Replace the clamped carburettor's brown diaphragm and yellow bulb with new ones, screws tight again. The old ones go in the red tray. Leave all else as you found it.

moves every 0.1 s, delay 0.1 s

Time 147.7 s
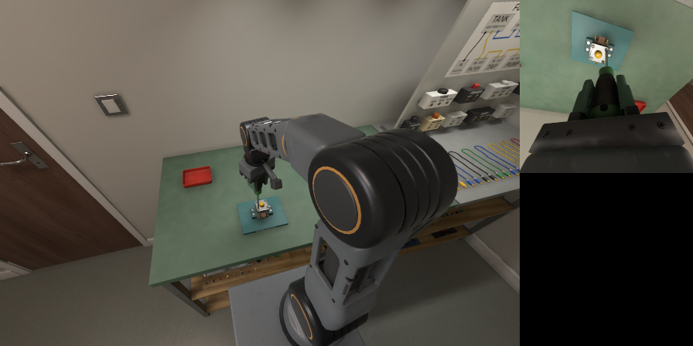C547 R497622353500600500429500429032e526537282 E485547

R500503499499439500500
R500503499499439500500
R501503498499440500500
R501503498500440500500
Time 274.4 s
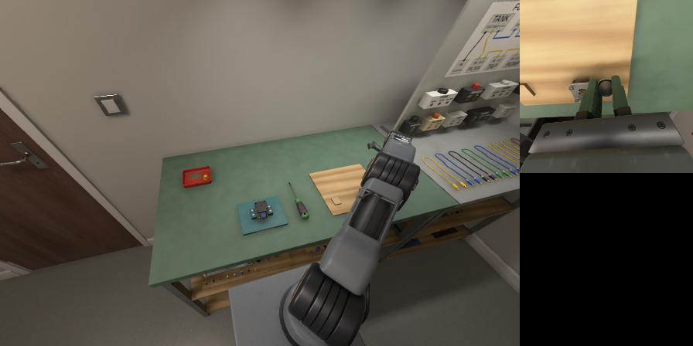C547 R623660392501600500594499533019e575587328 E485547

R443492483
R442493482
R441494482
R441495482
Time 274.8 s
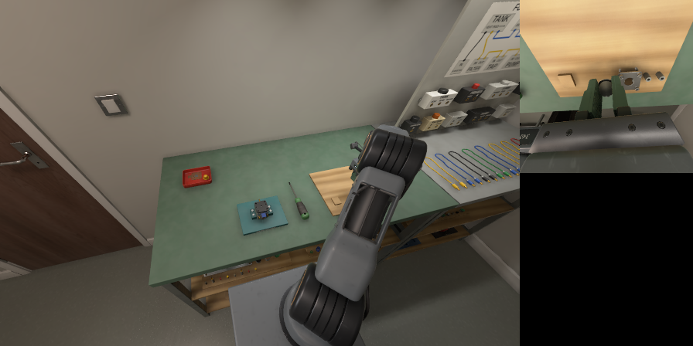C547 R599656385501600500594499533019e563567323 E485547

R441495483
R442494483
R442494483
R441495483
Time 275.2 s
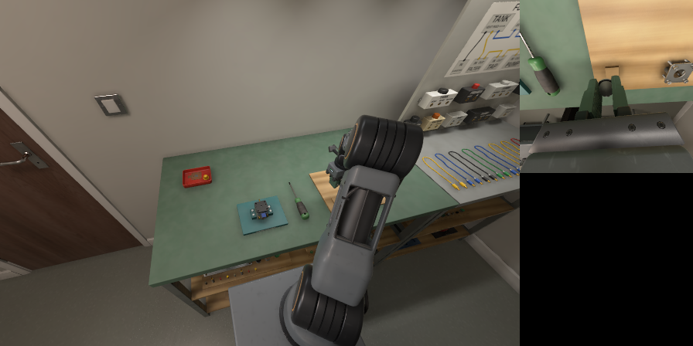C547 R573654378501600500594499533019e550554316 E485547

R441495483
R441495483
R442495483
R442495483
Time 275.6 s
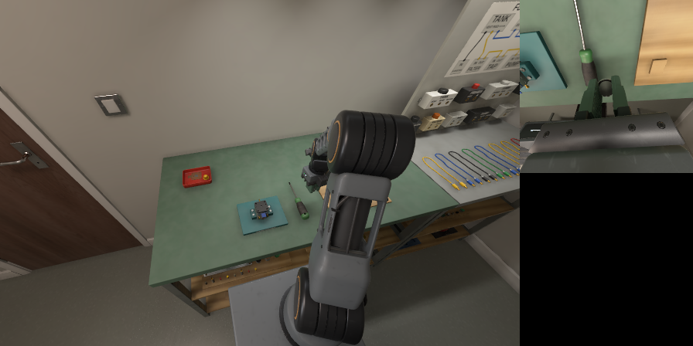C547 R548652371501600500594499533019e538547309 E485547

R441494484
R441494484
R441495483
R442496484
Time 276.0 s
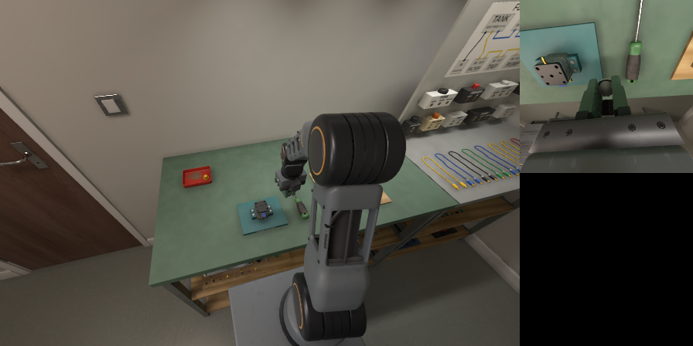C547 R523649364501600500594499533019e529543302 E485547

R447499486
R455503488
R473511493
R489516497
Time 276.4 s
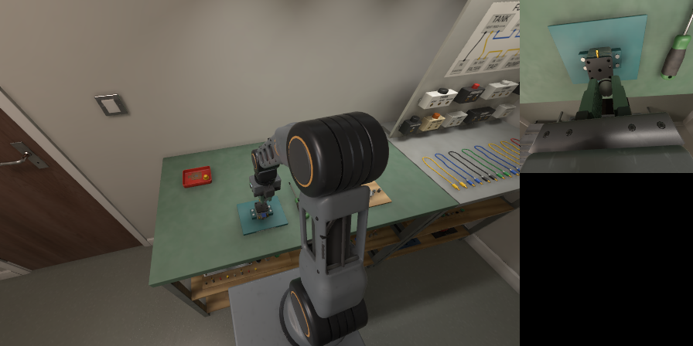C547 R502650358500600500594500533019e521542299 E485547

R498512500
hold
hold
R500500501
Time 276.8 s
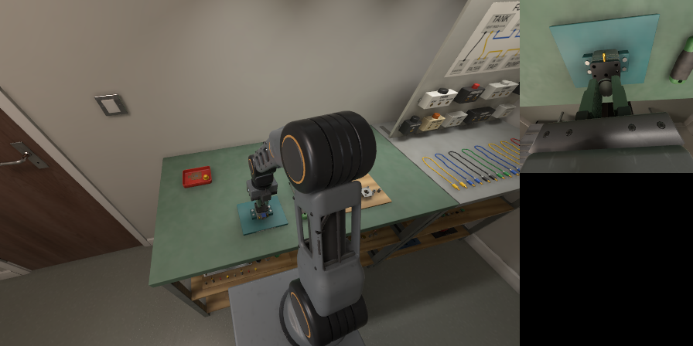C547 R501654357500600500594500533019e520544301 E485547

hold
hold
R500506500
R500512501
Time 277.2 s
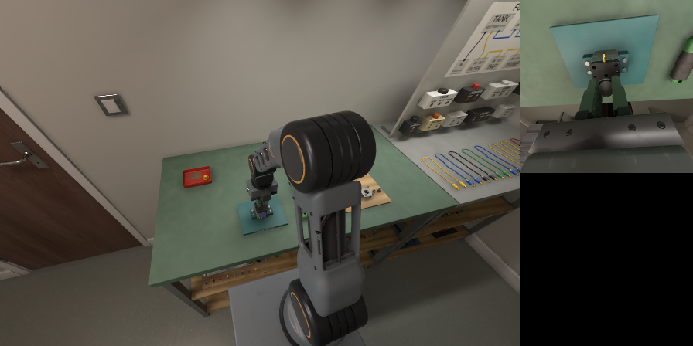C547 R501654358500600500594500533019e520544302 E485547

R500513501
R500510501
R500507500
R500505500
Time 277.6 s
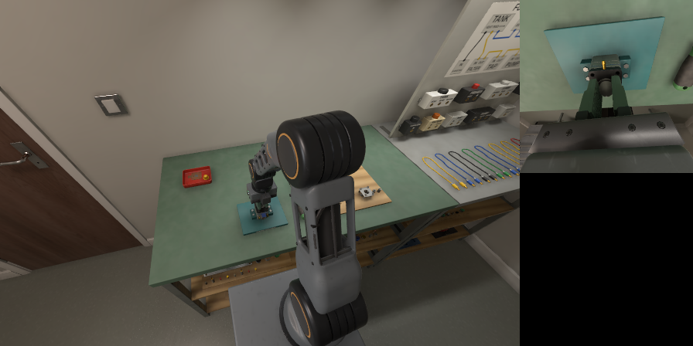C547 R501659358500600500594500533019e518546305 E485547

R500503500
hold
hold
R500501500500500500537
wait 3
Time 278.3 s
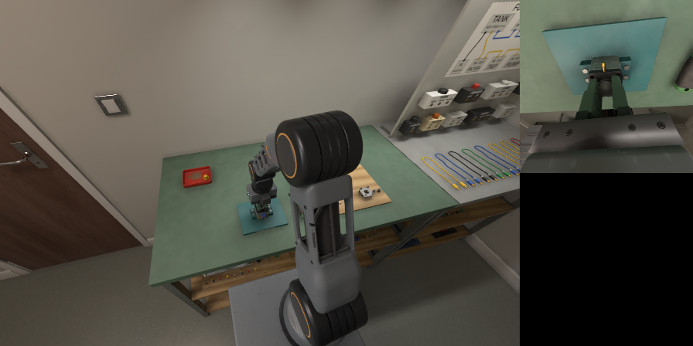C547 R501660358500600500594500533019e518546306 E485547

hold
hold
hold
hold
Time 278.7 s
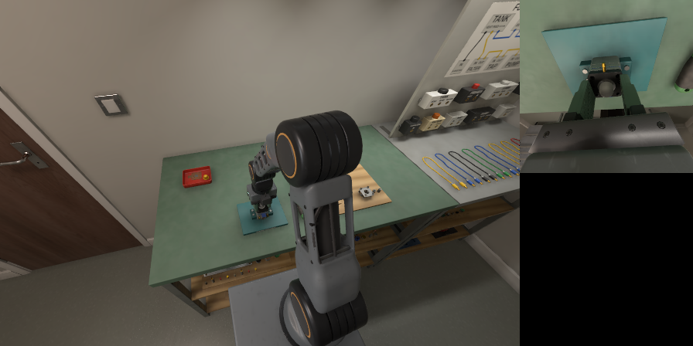C547 R501660358500600500594500533046e518546306 E485547

hold
hold
R500494500
R500484500
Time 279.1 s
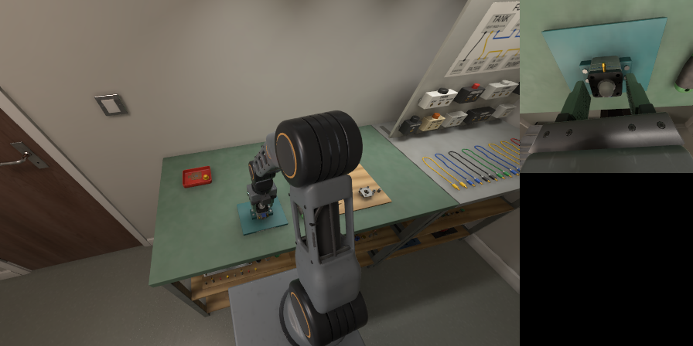C547 R501660358500600500594500533056e518546306 E485547

R507475502500504500500
R521471505500509500500
R538477508500516500500
R553491511500522500500
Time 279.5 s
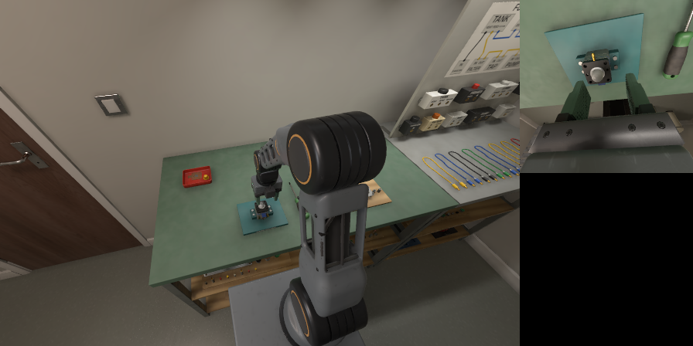C547 R507649359500600500597500524056e522543300 E485547

R561501512500525499500
R563504513500526499500
R563504513500527499500
R564504513500527500500
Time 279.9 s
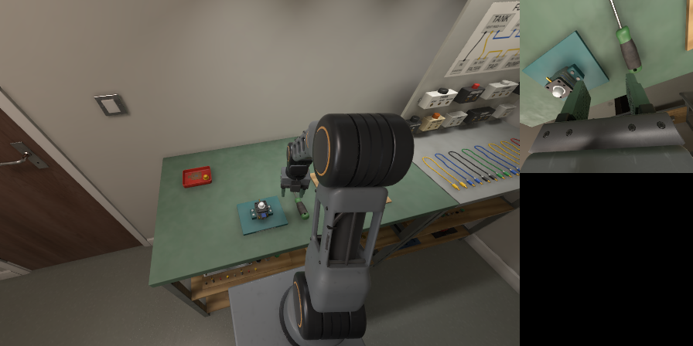C547 R533649364500600500599500487056e530543301 E485547

R564504513500527500500
R564504513500527499500
R563504514500526499500
R563504514500526499500
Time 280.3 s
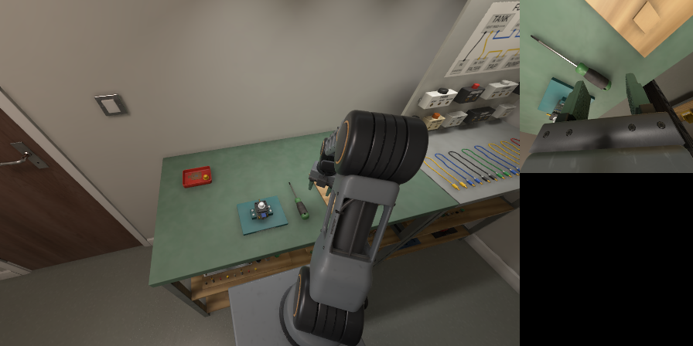C547 R560650369499600500586501449056e540546306 E485547

R564504513500527499500
R564504513500527499500
R564504514500527499500
R564505514500527499500
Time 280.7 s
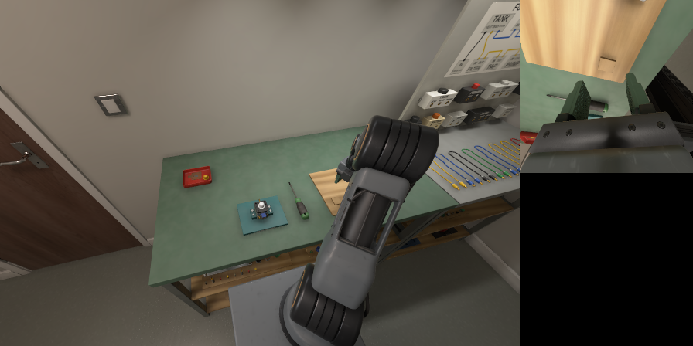C547 R587652374499600500560500420056e552553313 E485547

R561506513500525499500
R556508512500523499500
R541513509500517500500
R520519504500509500500
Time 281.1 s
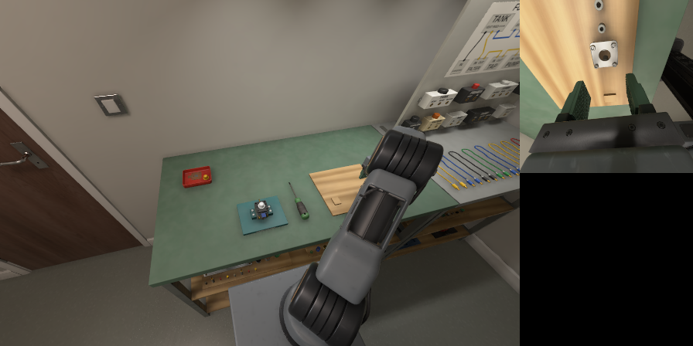C547 R612654379500600500528500404056e566565318 E485547

R505517501
R499509501
hold
hold
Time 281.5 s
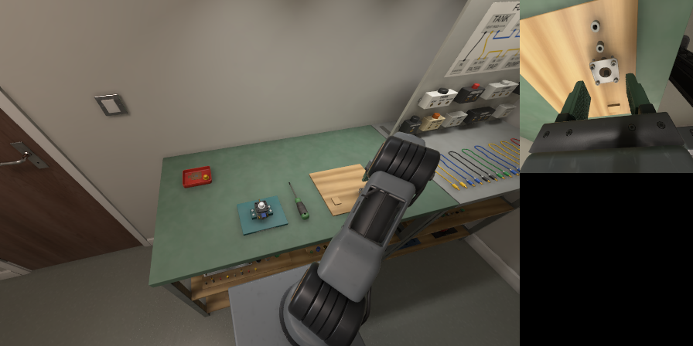C547 R615659380500600500523500403056e570570321 E485547

R500500500
R500504500
R500511500
R500517501500501500500
R500519501
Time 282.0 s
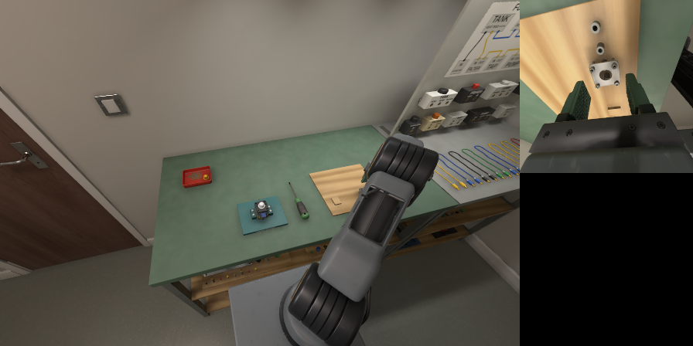C547 R615662380500600500523500403056e570571321 E485547

R500518500
R500515499
R500511500
hold
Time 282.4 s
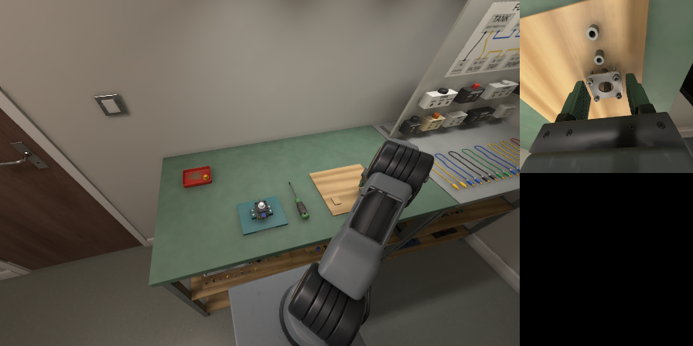C547 R615670380500600500523500403056e571575323 E485547

hold
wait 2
R500500500500500500492
hold
hold
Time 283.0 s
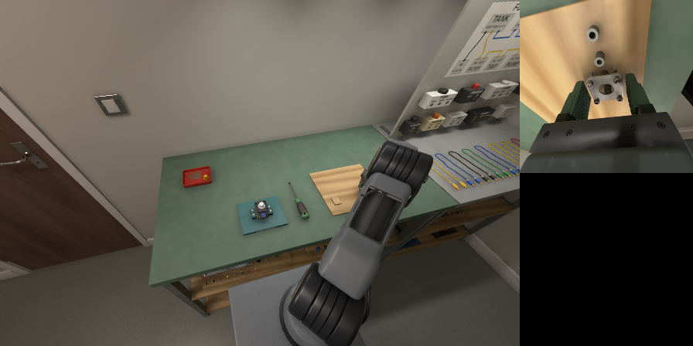C547 R615670380500600500523500403056e572575324 E485547

R500500500500500500492
R500500500500500500492
hold
hold
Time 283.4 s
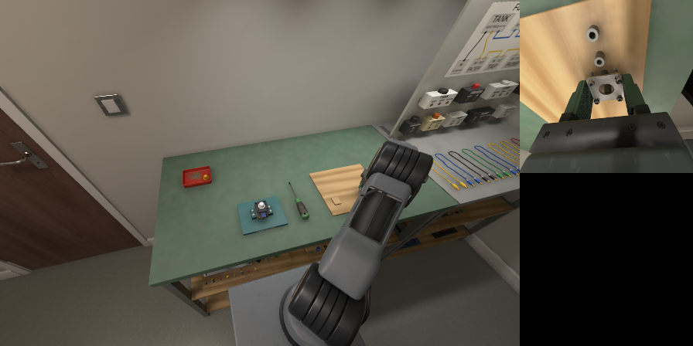C547 R615670380500600500523500403048e572575324 E485547

hold
R500490500
R499478500
R496464499500498500500
R489456497500495500500
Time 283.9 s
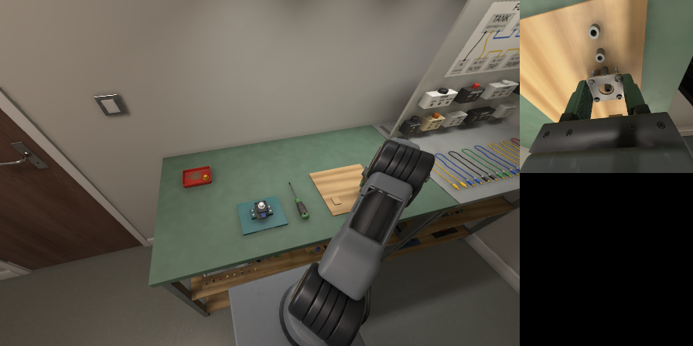C547 R615666380500600500523500403048e571573322 E485547

R470464494500488500500
R451479490500481500500
R441489488500477500500
R439492487500476500500
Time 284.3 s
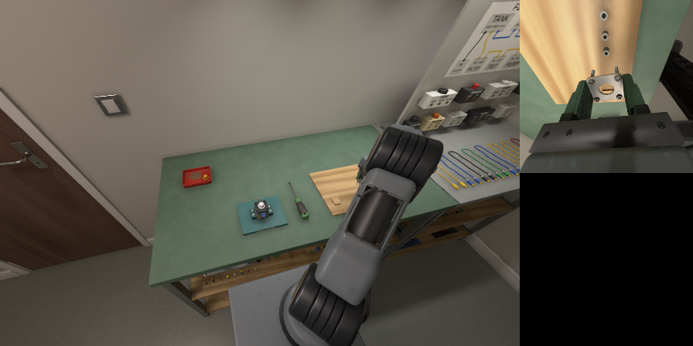C547 R603652378500600501539500408048e562560317 E485547

R439494487499475500500
R438494487499475501500
R438494487500475501500
R439494487500476501500
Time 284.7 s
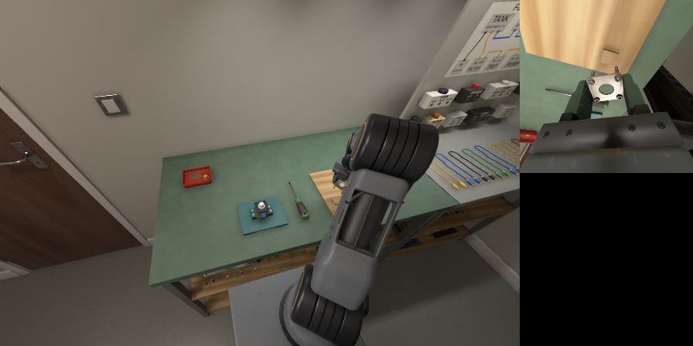C547 R577649372501600500569500428048e548550310 E485547

R439494488499476500500
R439494488499475500500
R439494487500475501500
R439494487500475501500
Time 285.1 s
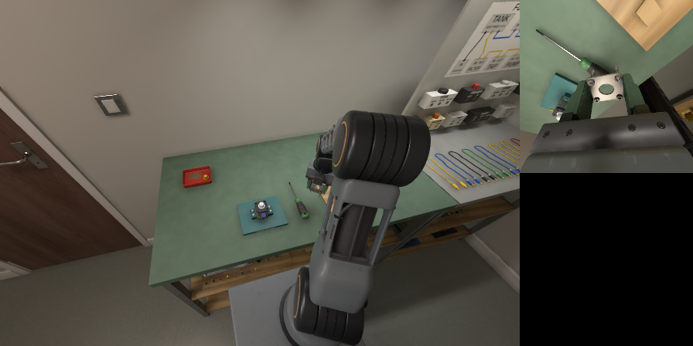C548 R550646367501600500590499457048e537544302 E485547

R438494488500475501500
R438494488499475501500
R439494487499476501500
R441496488500477501500
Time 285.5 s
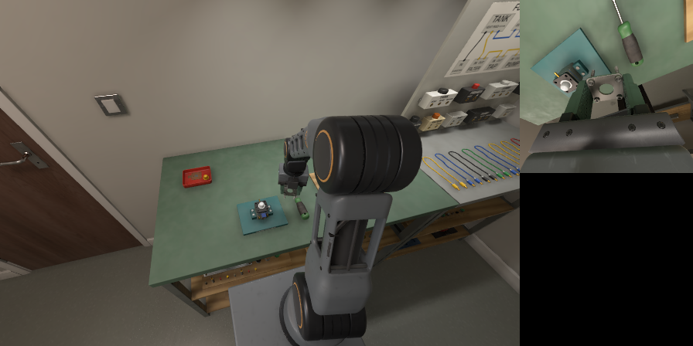C547 R524644362501600500600499493048e528541296 E485547

R450507490500480501500
R462518493500485500500
R479523497500491500500
R493522499500497501500
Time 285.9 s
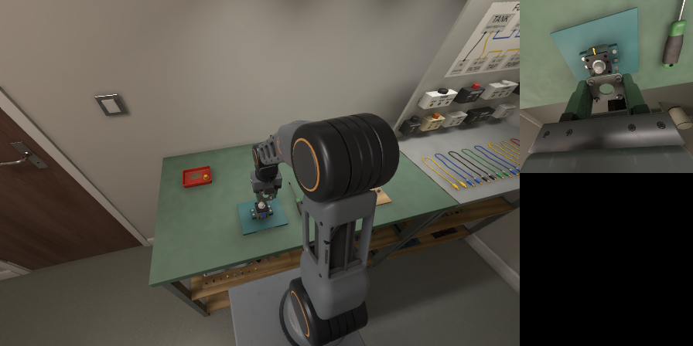C547 R503646358501600500598499522048e522542297 E485547

R500513500
hold
R500500500
hold
R500501500
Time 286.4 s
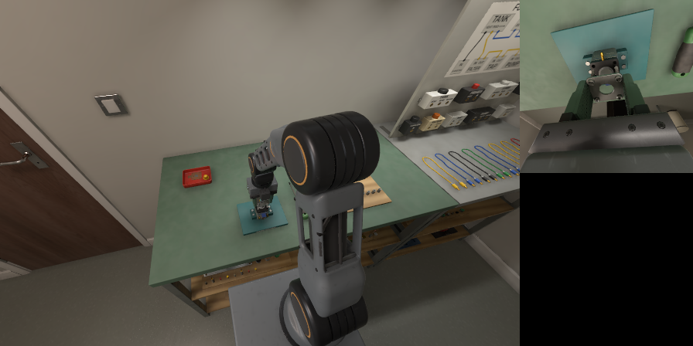C547 R501652358500600500597500524048e520543300 E485547

R500503498
R500505496
R500505498
R500504501
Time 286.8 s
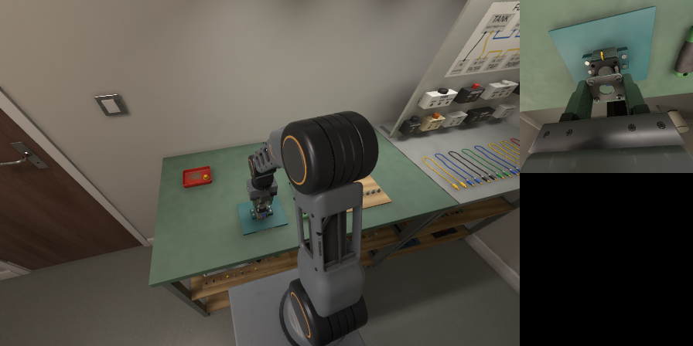C547 R501654357500600500597500524048e520543301 E485547

R499503503
R499503503
R500503502
R500502502
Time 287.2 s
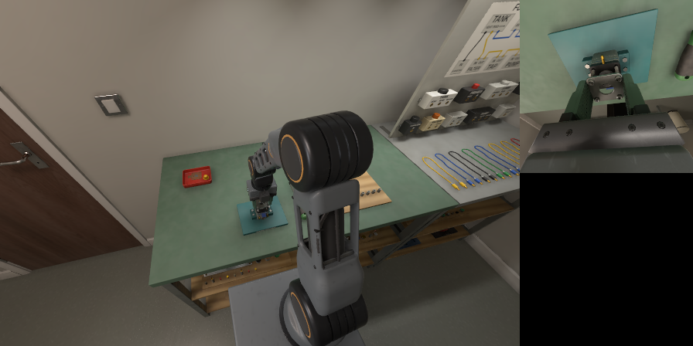C547 R501655358500600500597500524048e519544302 E485547

R500502501
R500502500
R500502499
R500502499
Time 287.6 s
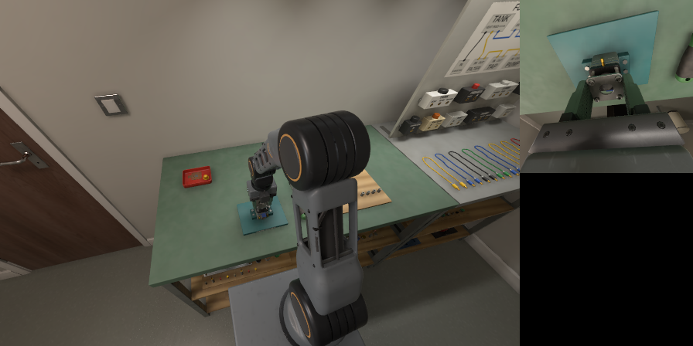C547 R501656358500600500597500524048e519545303 E485547

hold
hold
hold
R500501500
R500503500
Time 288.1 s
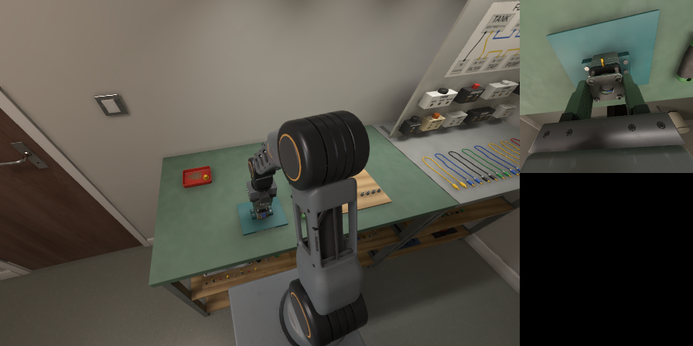C547 R501657358500600500597500524048e519545303 E485547

R500505500
R500506500
R501506499
R501506500
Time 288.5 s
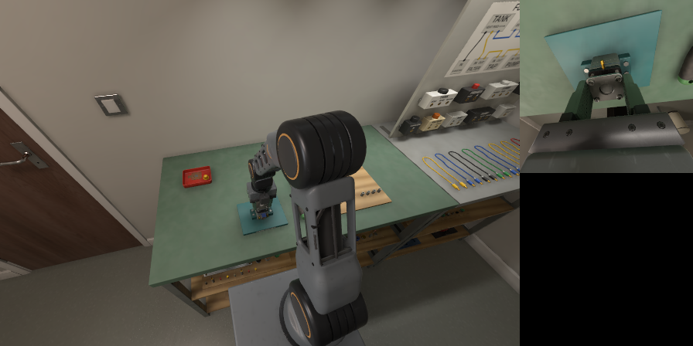C547 R501659358500600500597500524048e518546305 E485547

R500505500
hold
hold
R500500500500500500510
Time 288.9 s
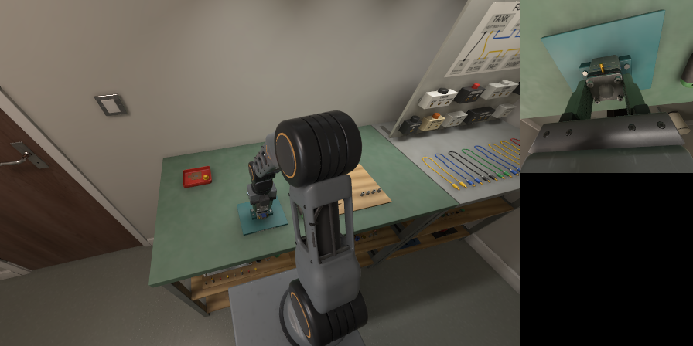C547 R501661358500600500597500524048e518546306 E485547

R500500500500500500508
hold
hold
hold
R500494500
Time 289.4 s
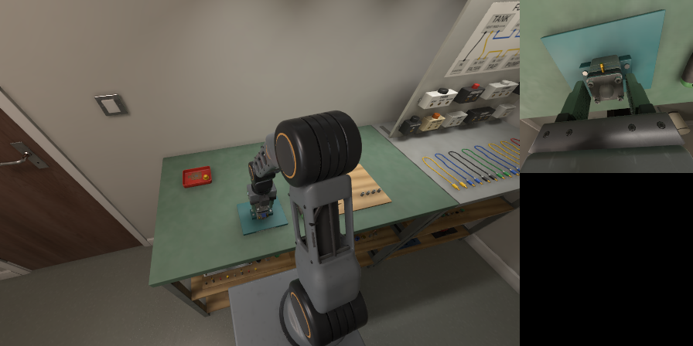C547 R501661358500600500597500524056e518546306 E485547

R500484500
R509476501
R522473501
R538482501
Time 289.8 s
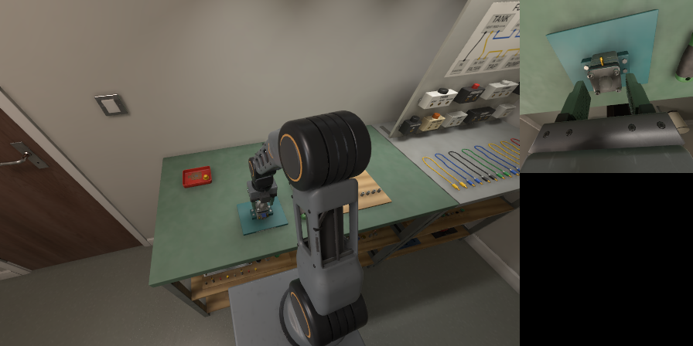C547 R502655358500600500597500524056e520544302 E485547

R551498501
R559509502
R562511502
R558513501500501499500
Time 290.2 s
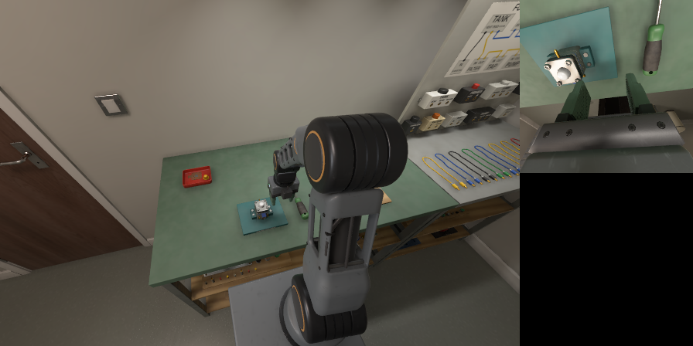C547 R522652358499600500597501524056e528542299 E485547

R551515501
R536517501
R517520500
R504516500
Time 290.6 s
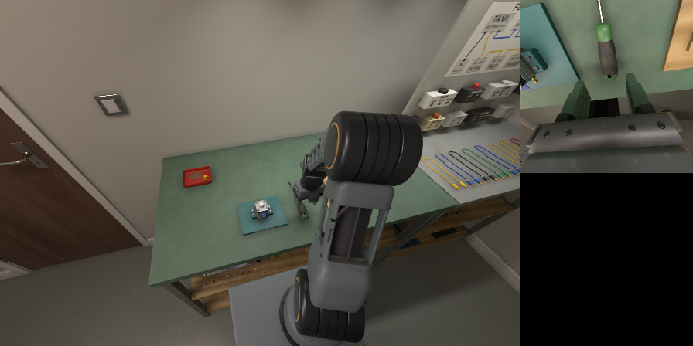C547 R543658358500600500597500523056e535544303 E485547

R500508500
R500502500500500500500
hold
R500500500500500500492
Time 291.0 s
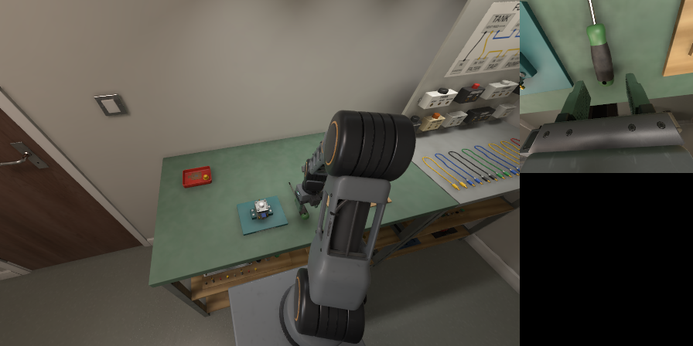C547 R544662358500600500597500523056e536546307 E485547

R499505501
R498514502500501500500
R497522503
R497527502500501500500
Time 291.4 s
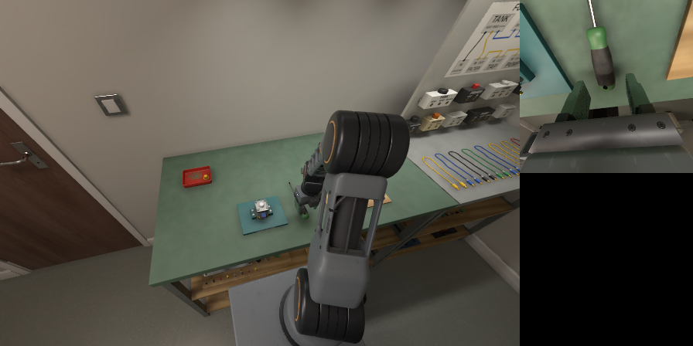C547 R544666359500600500597500523052e536547309 E485547

R498525501500501500496
R499520501
R500512500
hold
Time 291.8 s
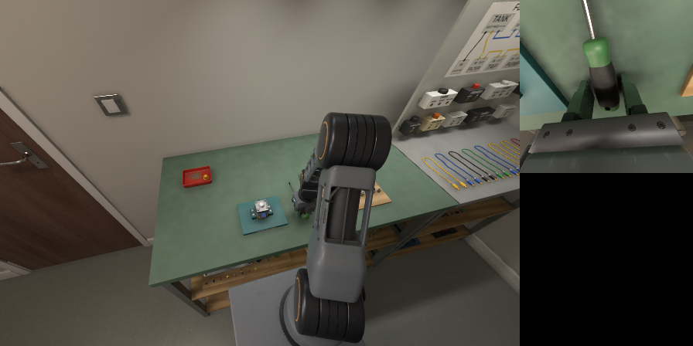C547 R543676359500600500598500522044e537553317 E485547

hold
hold
R500500501500500500492
hold
R500500500
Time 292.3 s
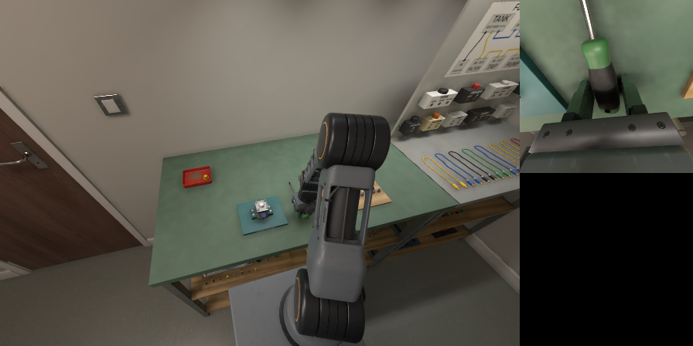C547 R543676359500600500598500522044e537553318 E485547

R500500499500500500492
R500500500500500500492
hold
hold
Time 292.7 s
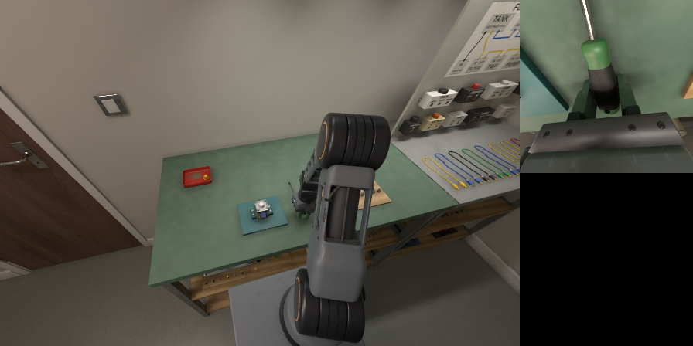C547 R543676359500600500598500522033e537553318 E485547

R500500500500500500492
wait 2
R500490500
R500478500
R499464498
R498455493497500499500
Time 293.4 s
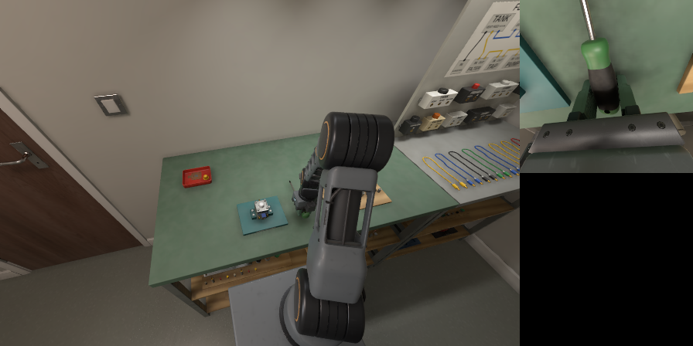C547 R543672359500600500598500522033e537551315 E485547

R492456476491500498500
R486463459484499496500
R481472448480499495500
R480478443477499494500
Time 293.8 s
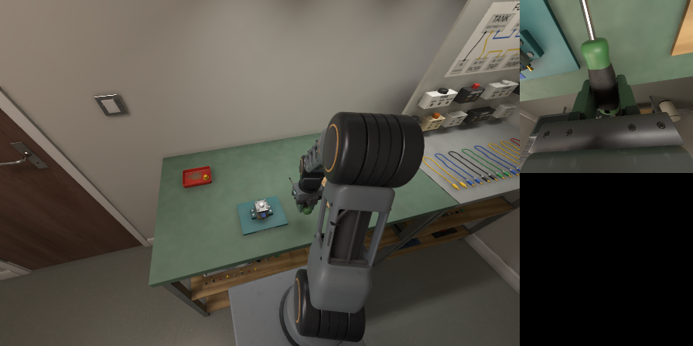C547 R540654350503599488598500522033e533542299 E485547

R480481441476499494500
R479481441476499494500
R479482442477499495500
R482487447479500495500
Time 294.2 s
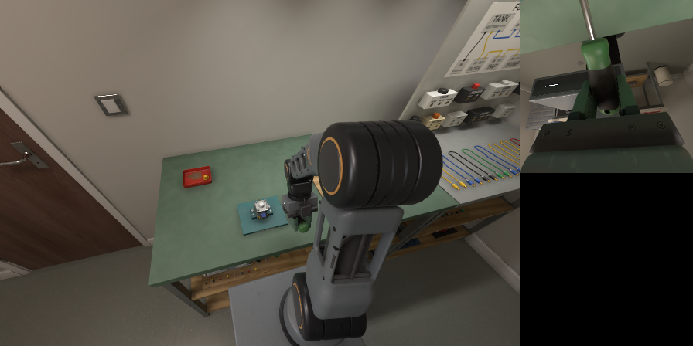C547 R531645325512589456597499524033e529539290 E485547

R488504465485500497500
R494520483492500499500
R497521499
R497512507
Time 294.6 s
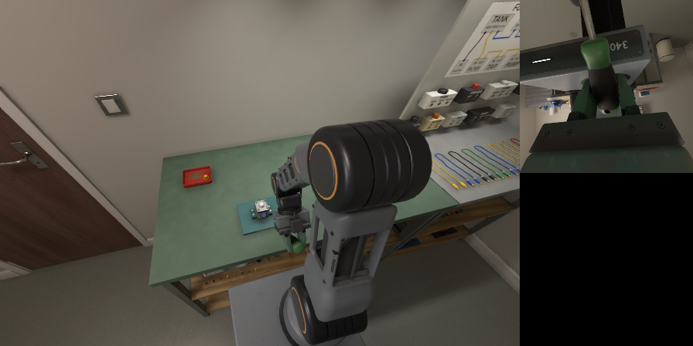C547 R525646310516577438597500524033e526540292 E485547

R496502511504500501500
R496495513508500502500
R496490517512500503500
R494488522515499505500
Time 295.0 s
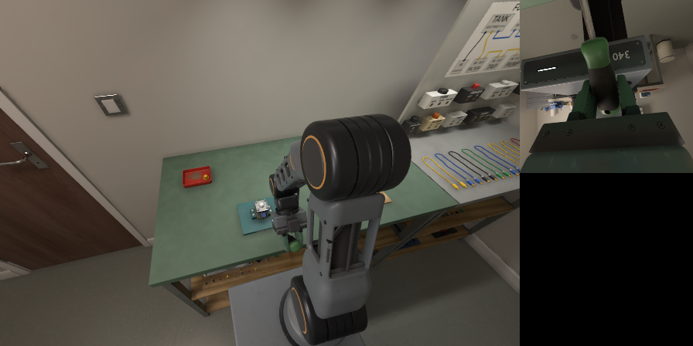C547 R524649313515579440597500524033e525541295 E485547

R494488523515500504500
R493489525516500504500
R493491528518500505500
R492493529518500505492
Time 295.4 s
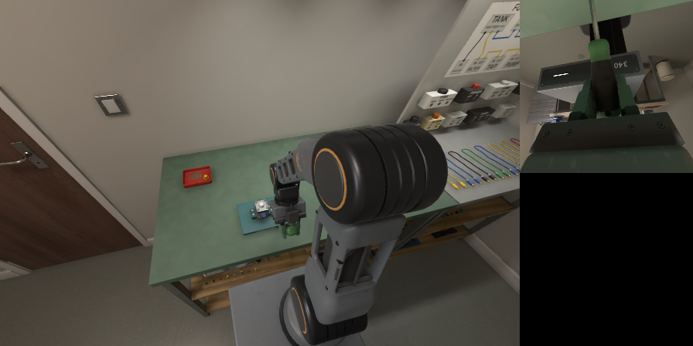C547 R521643322511590458597500524032e527538286 E485547

R492495530518500505500
R492497531518500505500
R493499529517500504500
R493501526515500504500
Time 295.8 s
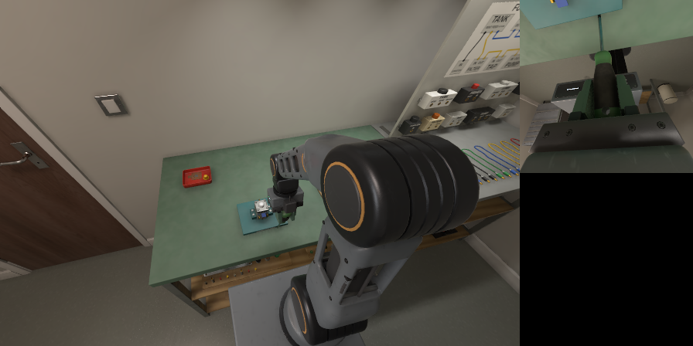C547 R518640334505598480597500524032e528537280 E485547

R494503522513500503500
R496504516510500503500
R498504509506500502500
R499504503
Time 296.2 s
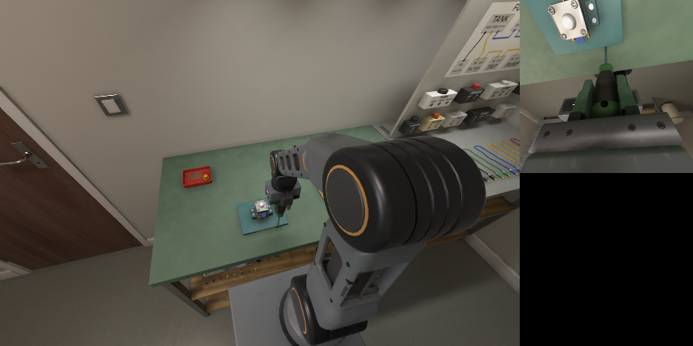C547 R516639343501600498597500525032e528537279 E485547

hold
hold
R501498496502498500500
R502491491502493501500
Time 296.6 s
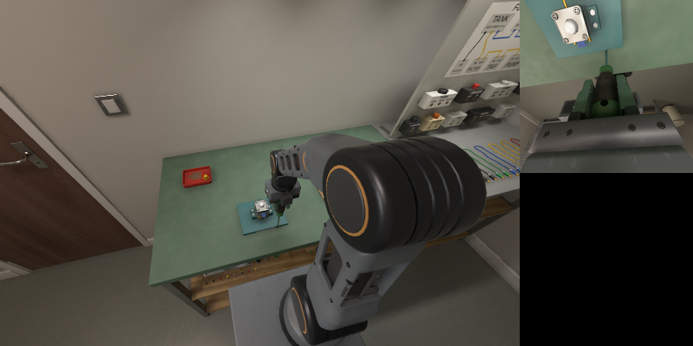C547 R516639343500600499597500525032e528537279 E485547

R502484492500480501500
R501481496499466500500
R500478500500455500500
R500476500500448500500
